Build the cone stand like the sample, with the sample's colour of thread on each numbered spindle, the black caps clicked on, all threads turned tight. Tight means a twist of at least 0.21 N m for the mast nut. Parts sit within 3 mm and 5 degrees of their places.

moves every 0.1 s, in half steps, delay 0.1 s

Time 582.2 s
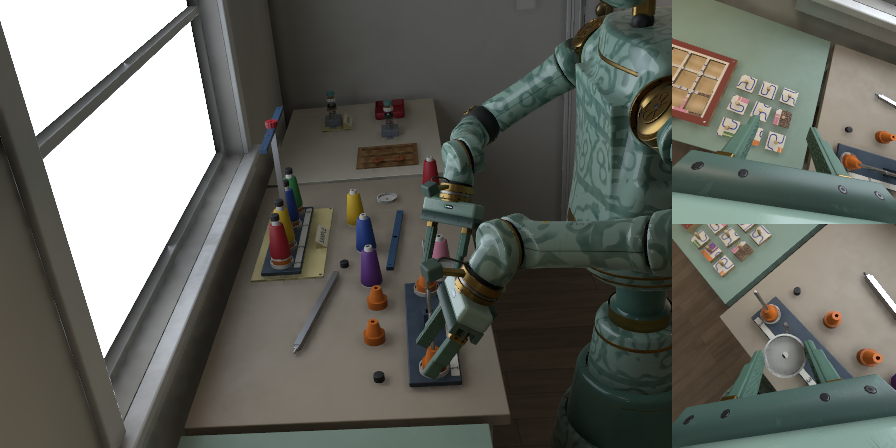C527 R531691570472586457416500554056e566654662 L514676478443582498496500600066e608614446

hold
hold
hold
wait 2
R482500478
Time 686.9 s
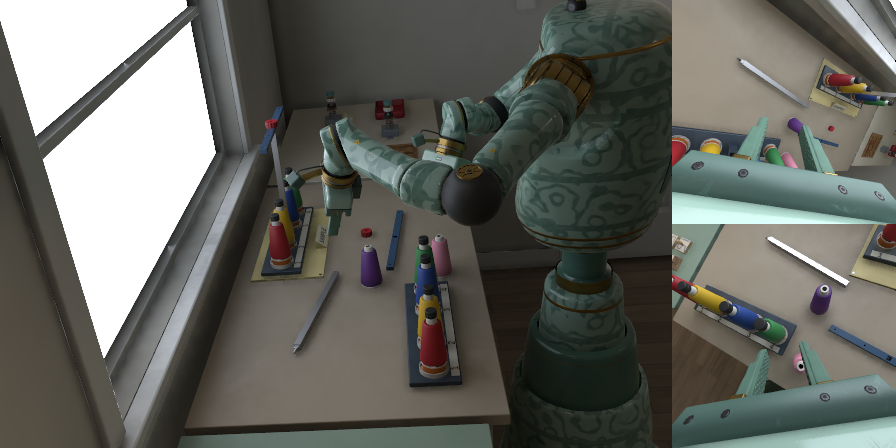C527 R532689631463587467445508583042e583665711 L478671585481590539487458590044e537627510

R525502625508538488500e545480575 L474602574505436456500
R527502626509538490500e549476574 L474602574502434456500
R527504626509540490500e553474572 L474604574500432455500
R527508626508540491500e557474568 L474602574498432455500
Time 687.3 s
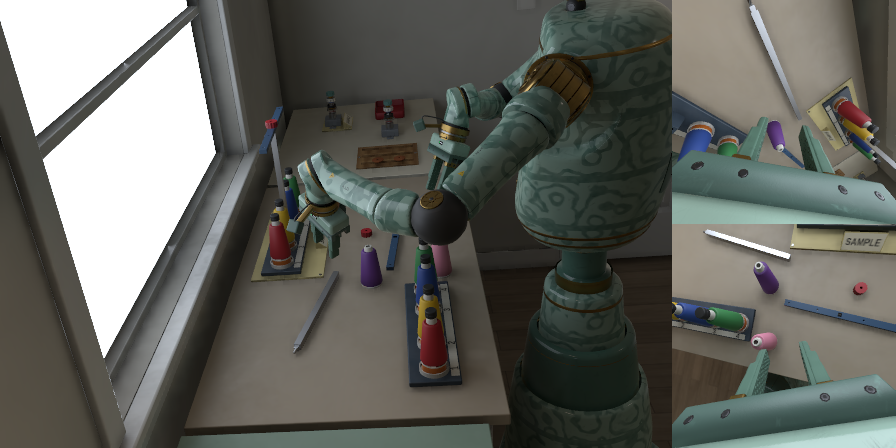C527 R538690658463591482470507595042e593661727 L473693601495593537436468570044e526643528

R525512622508538494500e563476562 L477598568495434455500
R524514613508534494500e564476552 L479590559495440461500
R519514587507526495500 L484574539497462476500
R513514555504518498500 L491556519498484493500
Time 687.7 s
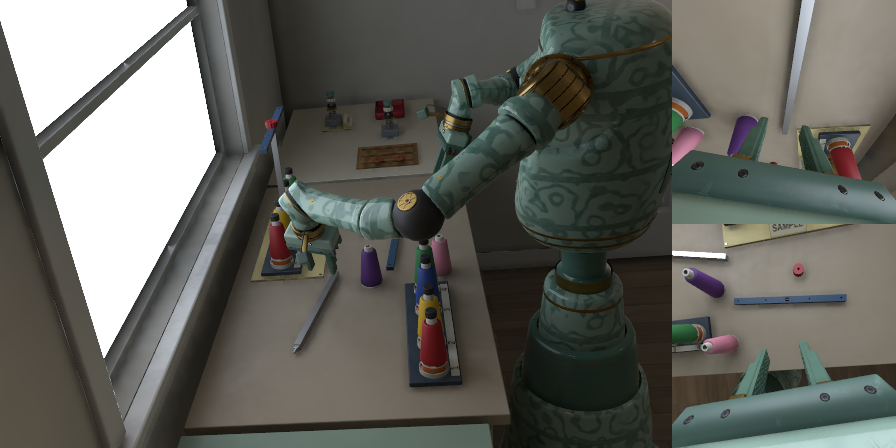C527 R543692683465594497497502600042e606656740 L469714616510593536406497533044e520652552

R507510525 L495532503
hold
hold
hold
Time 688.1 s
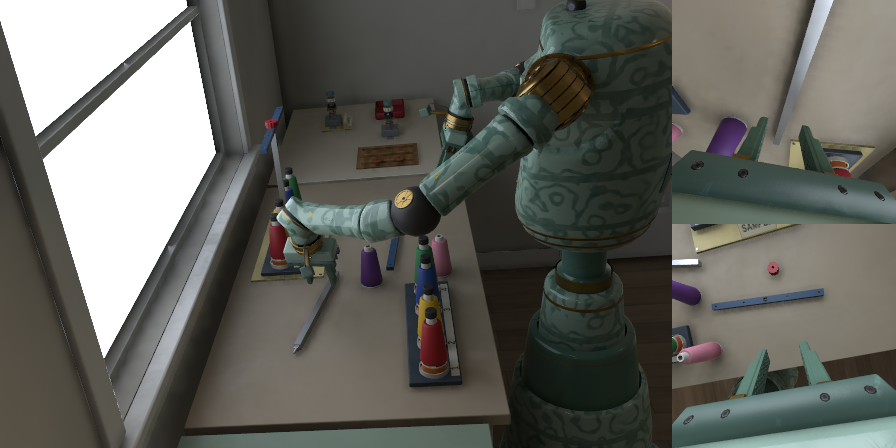C527 R544694690466594501505501600042e611654743 L468722618511593536404501526044e520654558

hold
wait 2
L499498499
R500498497
hold
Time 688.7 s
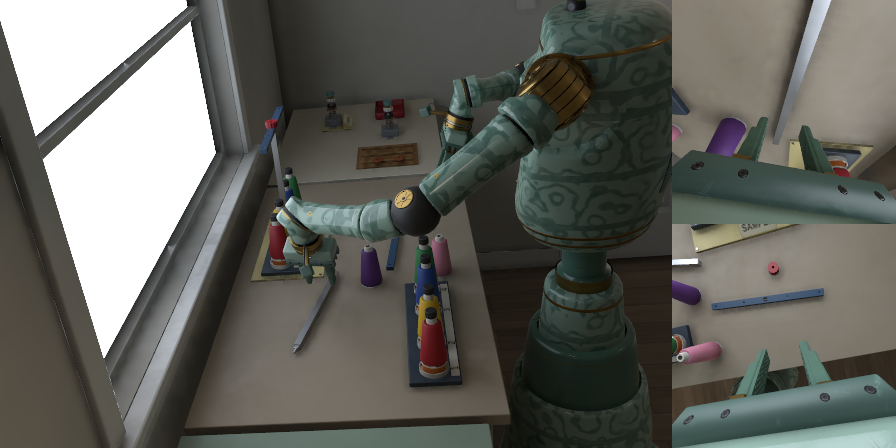C527 R544694690466594501505501600042e611654743 L467722618510593536404500526044e520654558

hold
hold
R501500501 L500524503
L500548506501502501500
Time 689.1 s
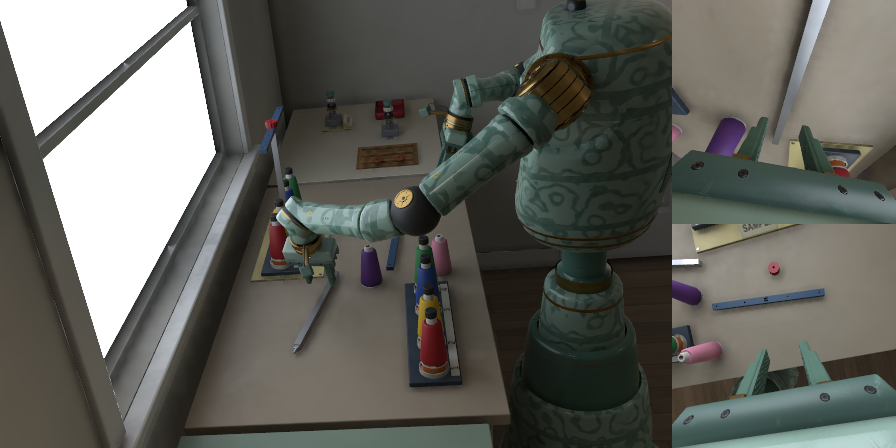C527 R544694690466594501505501600042e610654742 L467722618510593536404500526044e520653558

L502556504
L500544500500500500500
L500524500
L500506500
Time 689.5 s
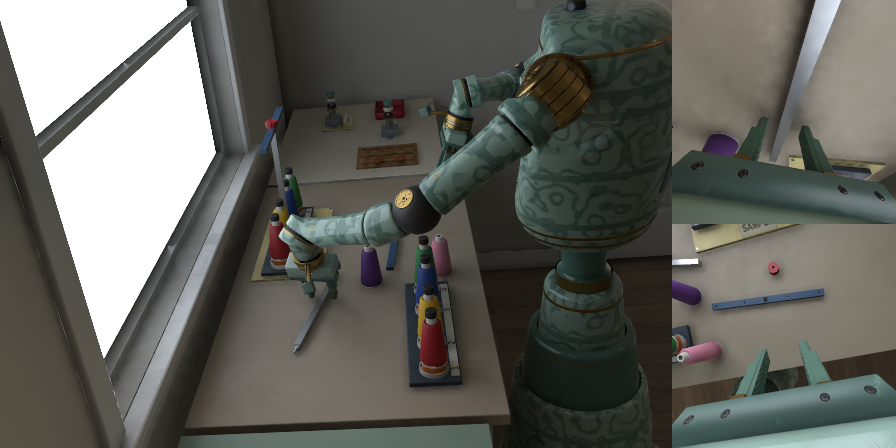C527 R544694690466594501505501600042e610654742 L467732619511593536404501527044e521656565

hold
hold
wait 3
L500500500500500500463
hold
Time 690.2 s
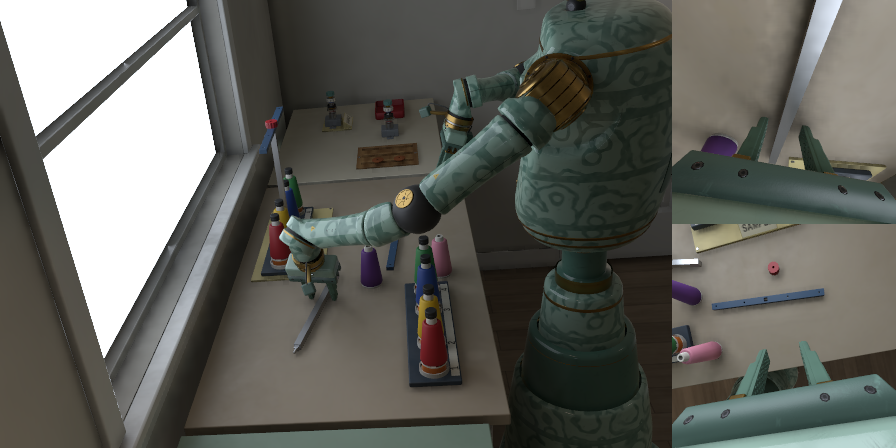C527 R544694690466594501505501600042e610654742 L467733619510593536404500527044e521656566

hold
hold
hold
hold
R506500514501510499500 L503482503501502501500
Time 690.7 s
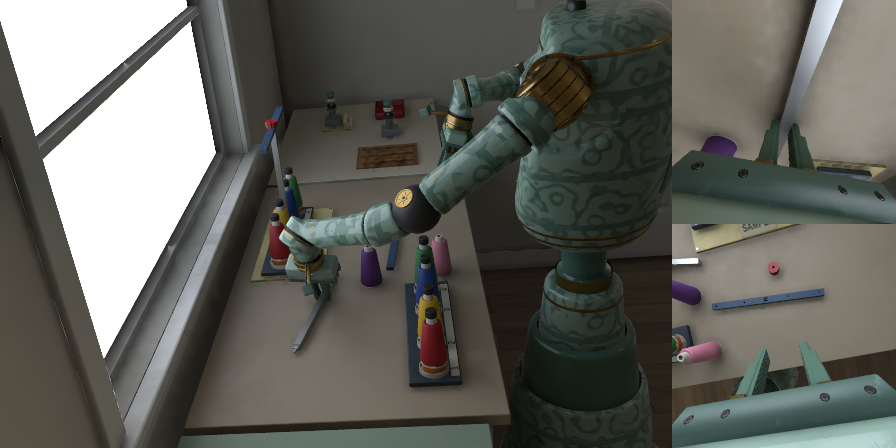C527 R544694690466594501505501600042e610654742 L467733619510593536404500527013e521656566

R519500541500524497500 L508456510503506505500
R532498572498542496500 L523436531508524518500
R543498598498556496500 L547430564519548536500
R550498612500564497500 L563432589524564551500
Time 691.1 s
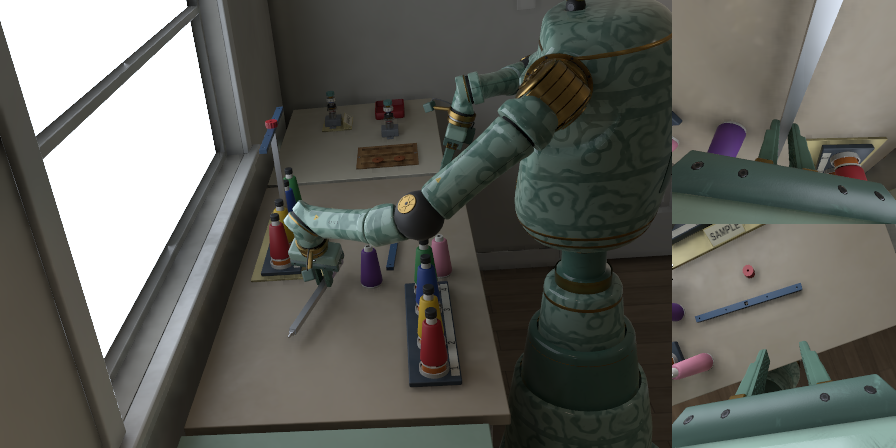C527 R549694700469595508526501597042e615651746 L470724623506592539408490538013e522656559

R552498619500568497500 L569434600524570560500
R553498618503568500500 L571436604522570565500
R549498614504564501500 L572442602519568568500
R542498597506556503500 L574444604517568571500
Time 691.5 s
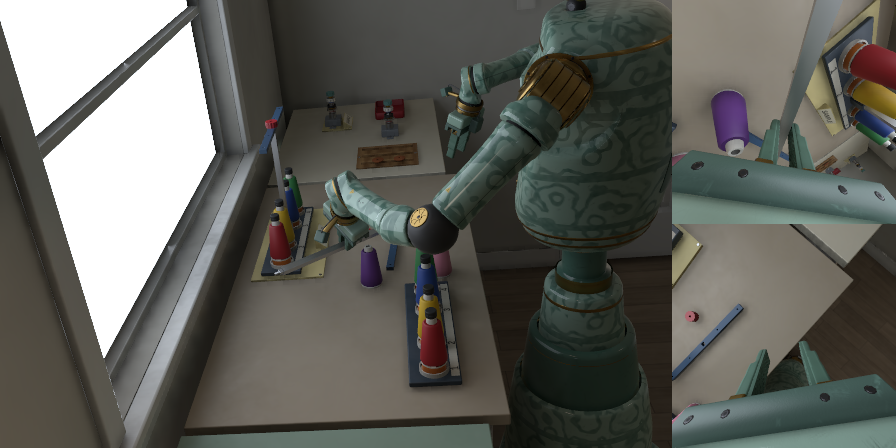C527 R560694725477595521568500573042e630641753 L484710644490583555451448570013e527660552

R532498572504542501500 L574444604514564574500
R521498543503526503500 L572444605510560579500
R508498518501510501500 L572446602504556582500
L572444602500552586500
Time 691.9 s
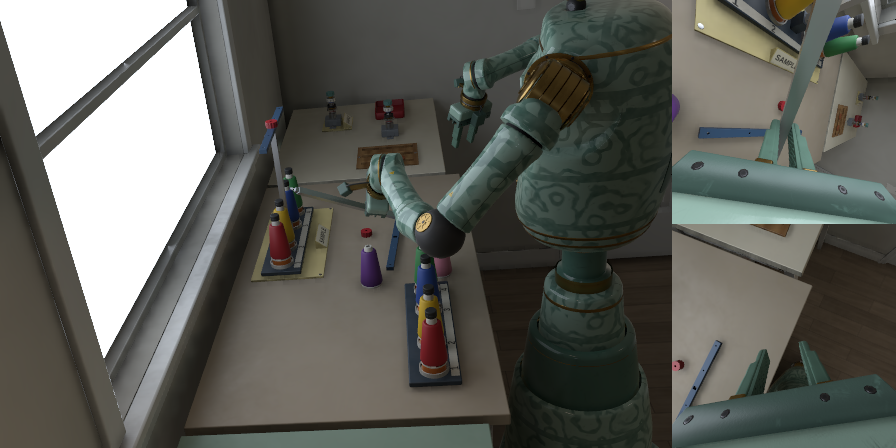C527 R565694738482594529585500553042e638634755 L500699666476568569520434572013e530665556

L572442600499550588500
R501500499 L570440598496546588500
L569440597495538587500
R501500499 L561448582495528574500e514508574
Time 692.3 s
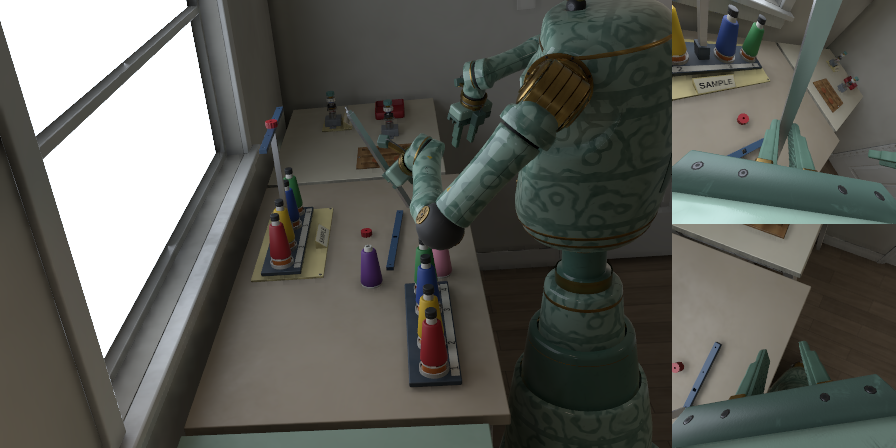C527 R565694738482594529585500553042e639634756 L515687687463550579576468556013e531668569

L547458561495520557500
L529474537498512536500
L511488515499506516500
hold
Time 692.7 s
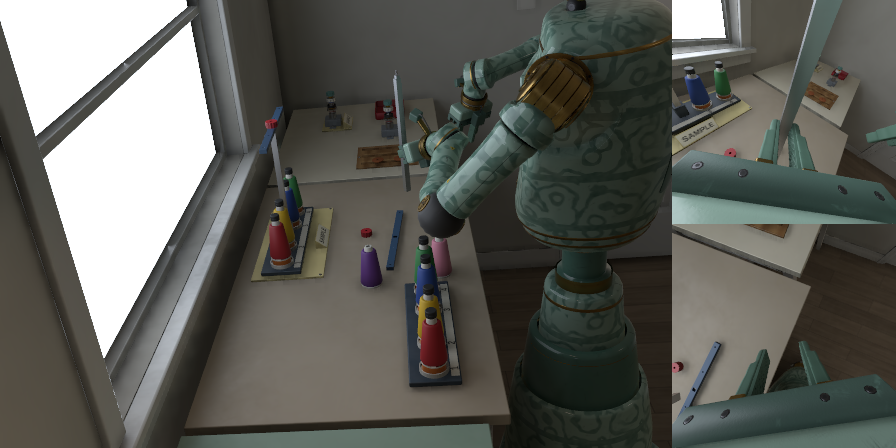C527 R565694738482594529585500553042e639634756 L524679698457537582589500546013e533669582

hold
hold
R500494500 L500494500
R500482500e501488499 L500480500e492474500
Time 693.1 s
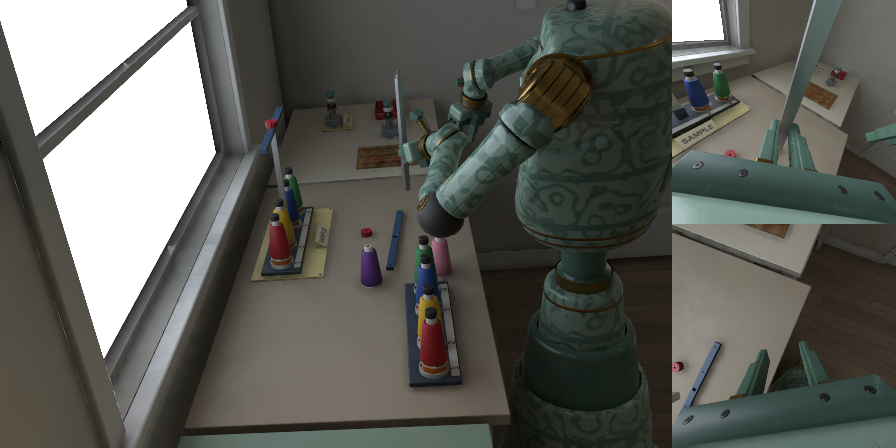C527 R565694738482594529585500553042e639634756 L523679698458537583589500546013e533668582

R500464500e503470497 L501464499e489450501
R501450499e503456497 L501450499e487436499
R503444497e501452499 L501444499e487436502
R501448499e501452499 L501446499e489438501
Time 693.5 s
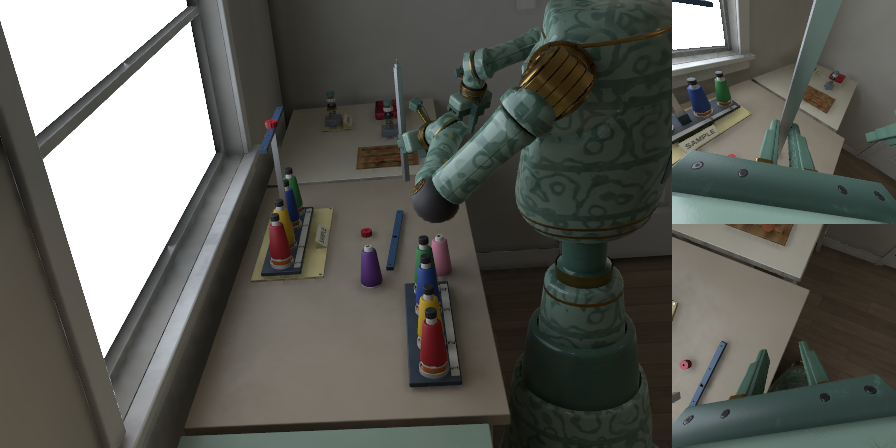C527 R565685738482594529585500553042e639628755 L524671698458537583589500546013e531660582

R500458500e501456499 L499456499e494444500
R500458500e500458497 L499458499e494446500
R500462500e500460497 L500460500e494448500
R500474500e500466497 L501472499e497452500
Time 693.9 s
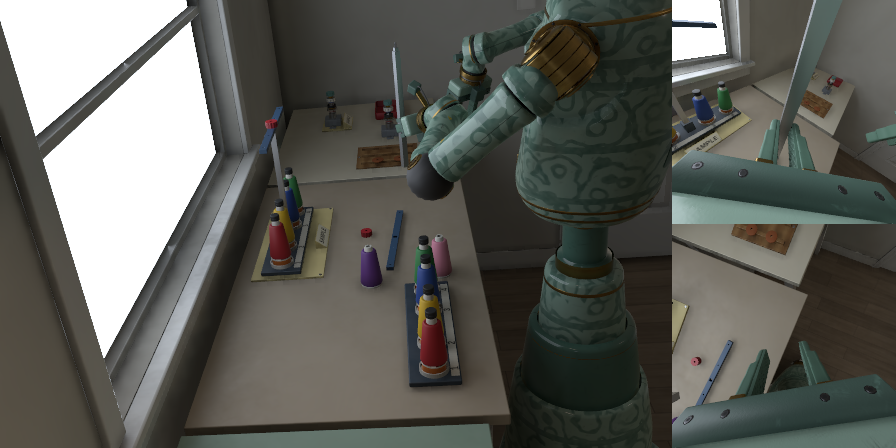C527 R565676738482594529585500553042e639619755 L523662698458538583589500546013e529648582

Le500474500
hold
R501500499
hold
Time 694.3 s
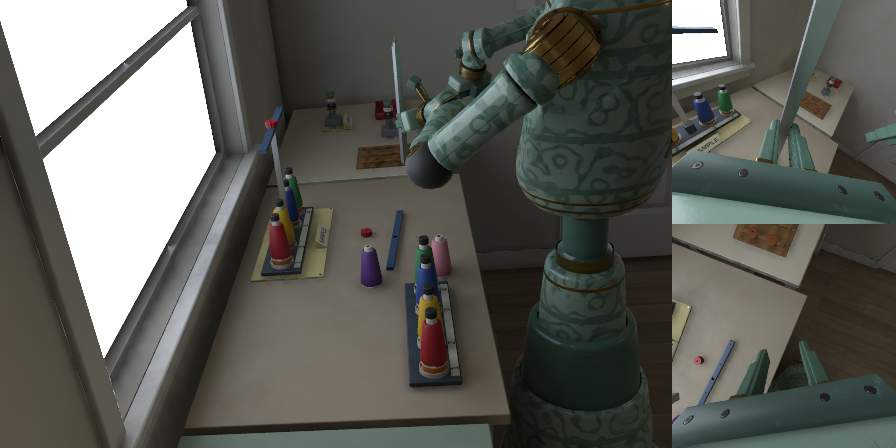C527 R565674738482594529585500553042e639614754 L524660698458538583589500546013e529641582

hold
B500500502
L500498500 B499500507
B498500516
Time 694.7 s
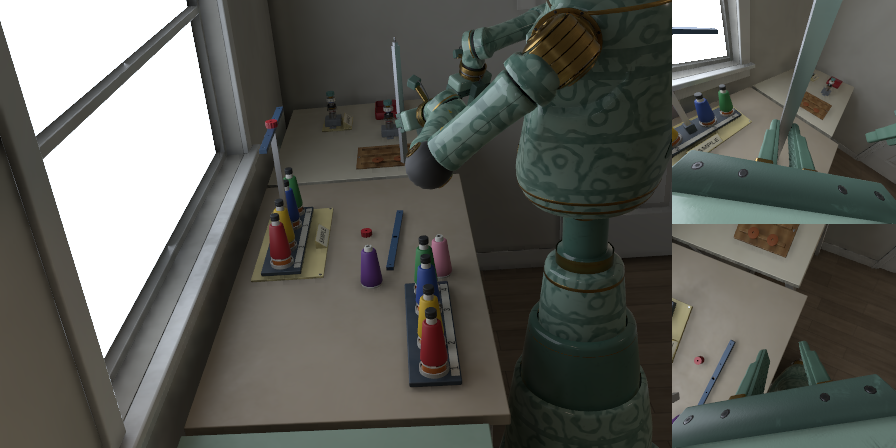C527 R565674738482594529585500553042e639614755 L523660698458538582589500546013e529642582

B496501526
B495501535
B494501544
B493501553
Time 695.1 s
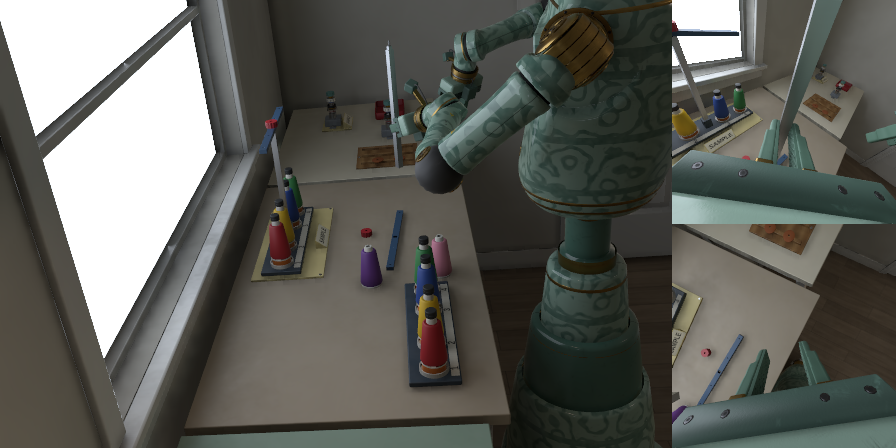C527 R557674732480594528580500560042e631614755 L519660689451538579585500553013e533642575

B492501560
B491501567
B490502572
B489502577
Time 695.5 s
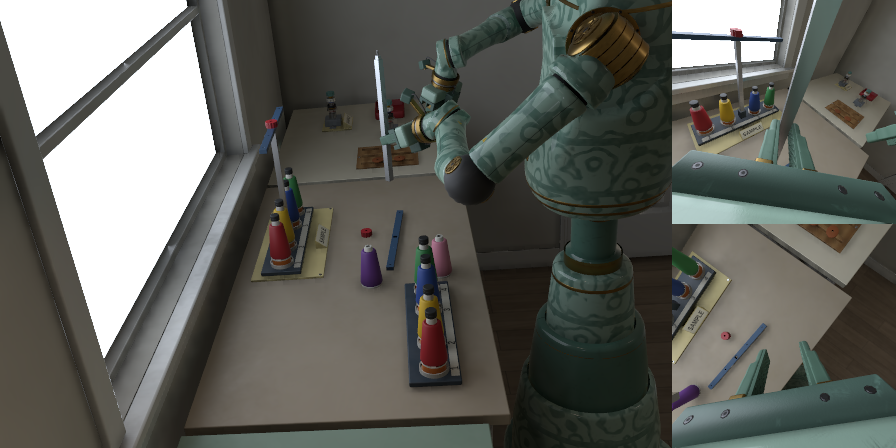C527 R541674718475594523568500573042e611614754 L511660669438538569574500567013e545642560

B489502580
B488501584
B488501584
B488501585
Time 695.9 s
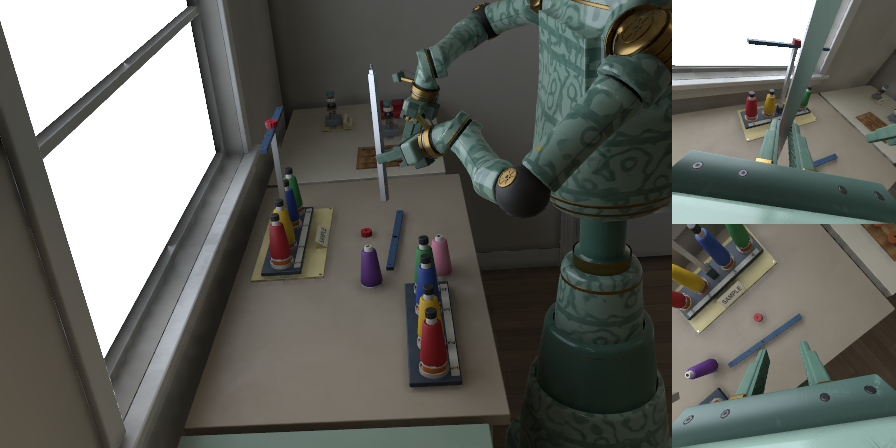C527 R525674695470594517549500587042e585614747 L507660640423538552556500583013e565641543

B489502582
B489502581
B489501579
B490501573
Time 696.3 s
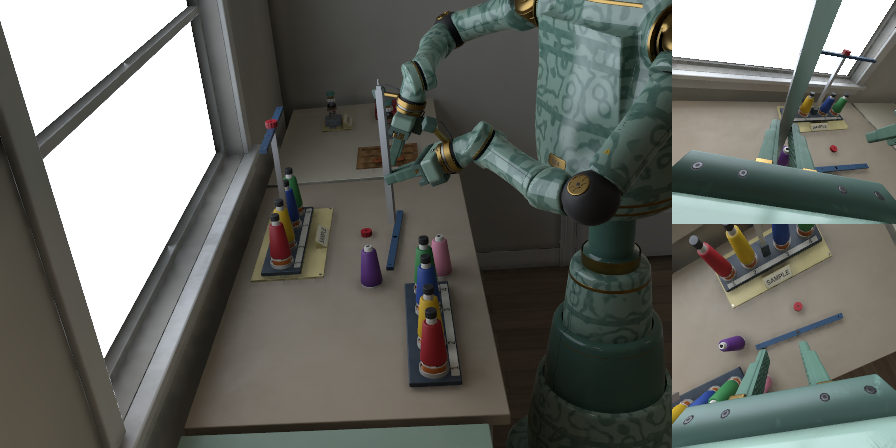C527 R514674669467594509527500596042e560614733 L510660611413538532535500594013e590641531

B491501569
B492501561
B492501555
B493502546
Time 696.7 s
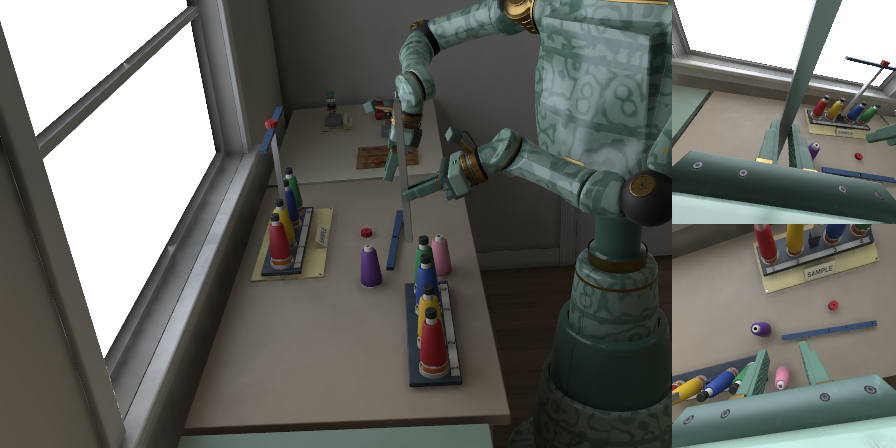C527 R510674647466594503508500600042e542614718 L518660589409538515516500599013e612642526

B495501537
B496501528
B498500519
B499500509
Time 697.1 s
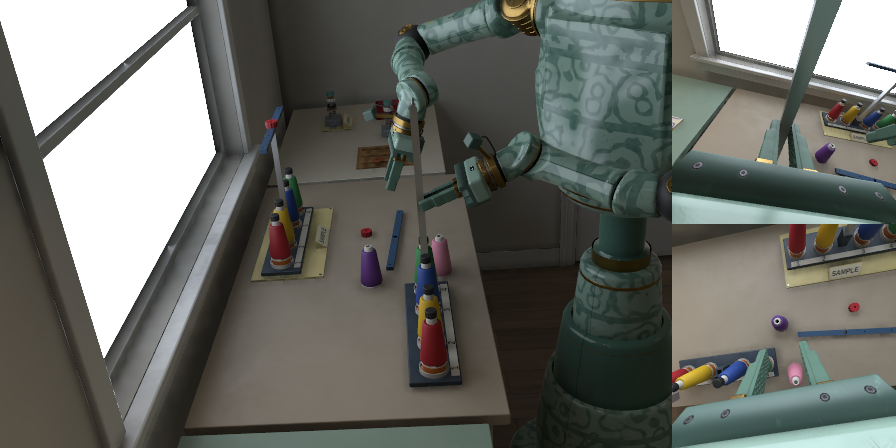C527 R510674635466594499498500600042e534614708 L523660578407538506506500600013e626642525

hold
hold
hold
hold
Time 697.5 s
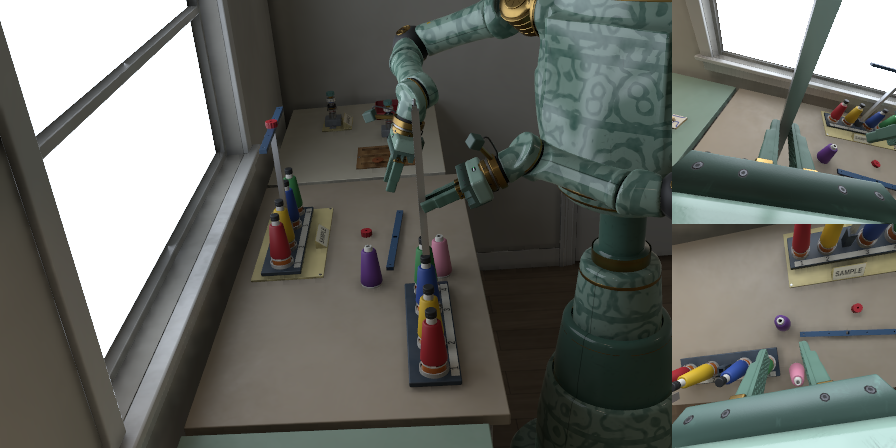C527 R510674634466594499497500600042e533614706 L524660578407538505505500600013e627642525

R501518520496520496500 L501522501
R504538544491544492500 L502548504500502500500
R505558566488566486500 L500576508
R506568578485580484500 L499588510500502500500
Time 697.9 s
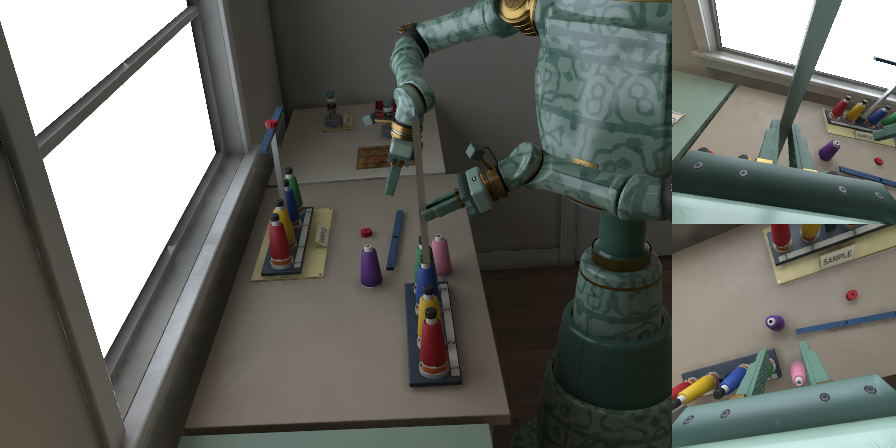C527 R510679640470595502517504598042e534613709 L524666578407538505506500600013e628643526

R506576583486586485500 L500594508499502501500
R507578587491588486500 L503590508499504501500
R506578589494588489500 L505570507
R505576590495590490500 L502548504
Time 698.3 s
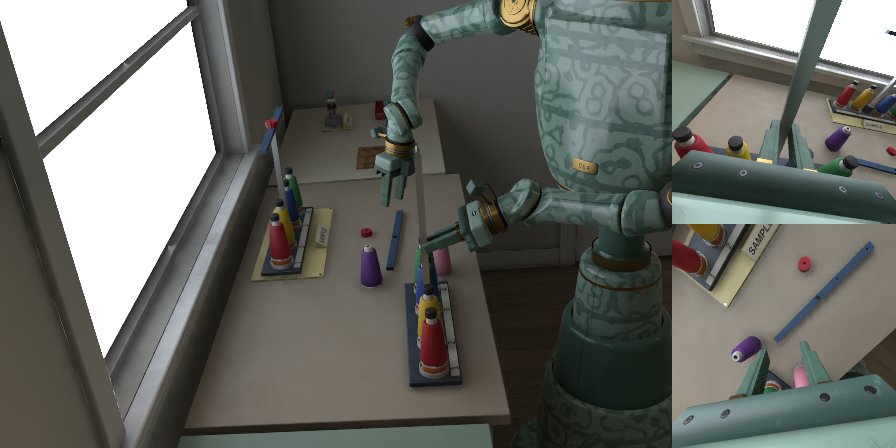C527 R512695657483598508572506569042e538610715 L524685580407537507508500600013e631649532

R505574588500590492500 L501522501
R506574583504590493500 L501506501
R507570573505584494500
R506566562504572496500
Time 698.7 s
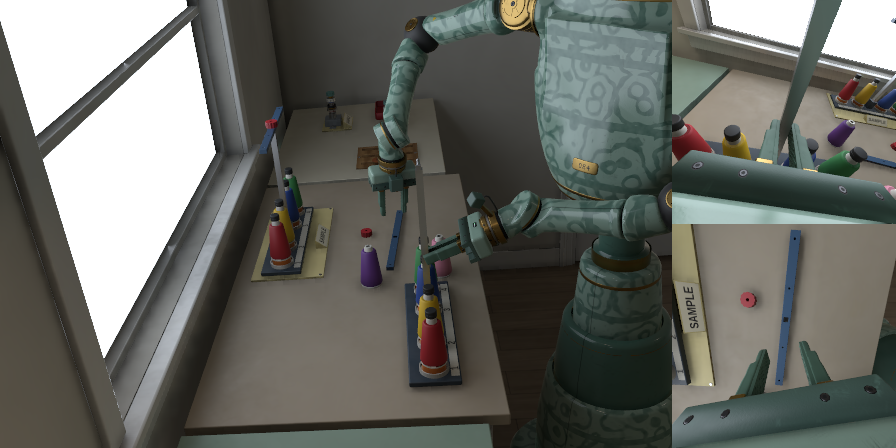C527 R512712675497599515599501510042e540611717 L524690581407537507508500600013e631651535

R504556541503544497500
R503544521
R502524507
hold
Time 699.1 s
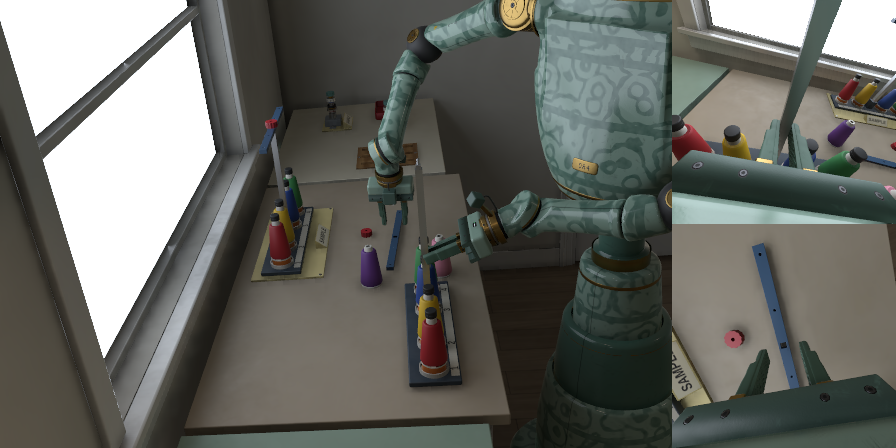C527 R513723683504599517599499483042e541617715 L524690581407537507508500600013e631651535

hold
R500498497
hold
hold
hold
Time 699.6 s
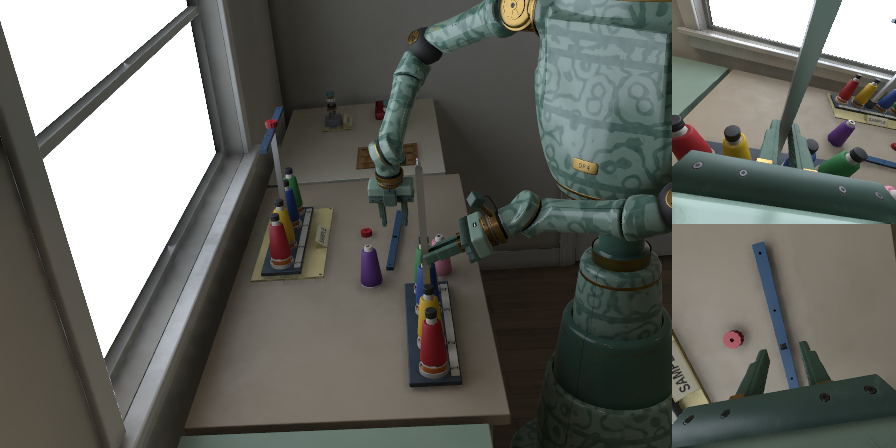C527 R513723683503599517599500484042e542618715 L524690581407537507508500600013e631651535

R496520483501498501500 L501500490501498499500
R491540468 L503502481503496500500
R493548472 L503508484
R498542487500498500500 L503514494
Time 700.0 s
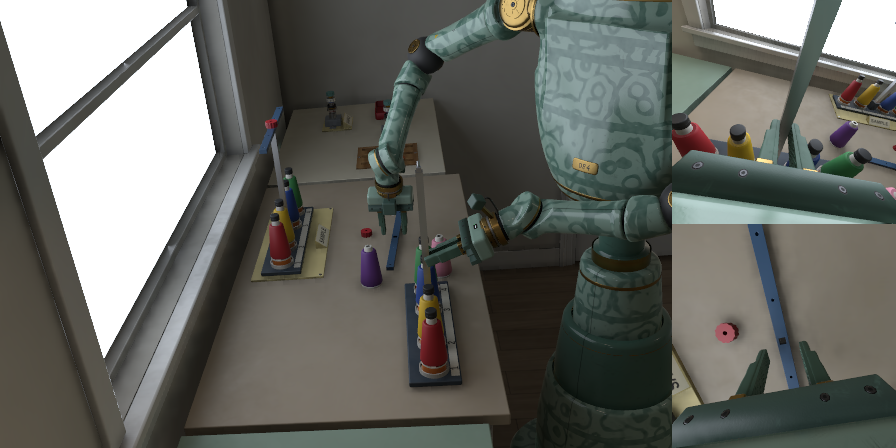C527 R512728679503598517599500484042e541623712 L524690578408538506506499600013e632651534

R500526497 L500510500
R501508501499500501467 L501504501
L501504501
L501510499
